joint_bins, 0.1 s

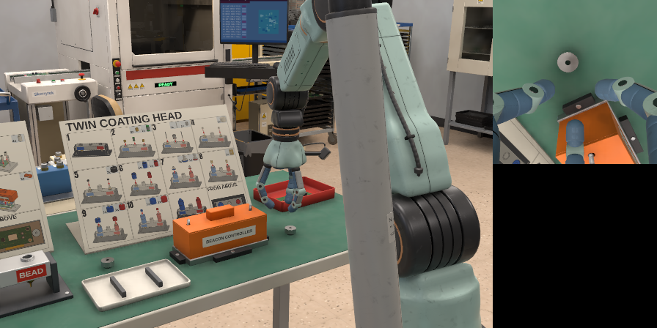R joints 28 17 106 7 49 -139, 394 -211 943, 0 1 -100, -30 95 1, 42, tips 0 -29 147, 25 15 146, -25 15 146. Torso joints 227. Base. Camera -362 715 1394, 66 -70 -29, -73 -69 0

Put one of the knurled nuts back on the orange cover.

130 131 129 129 124 121 76 128 128 128 128 128 128 128 128 128 128 128 128 128
